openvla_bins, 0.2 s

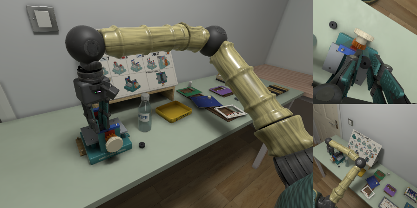R -179 59 498, -5 87 50, -71 32 -63, 21. Base. Camera 458, 5 -87 -49

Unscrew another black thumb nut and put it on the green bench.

128 127 127 132 57 86 28 128 128 128
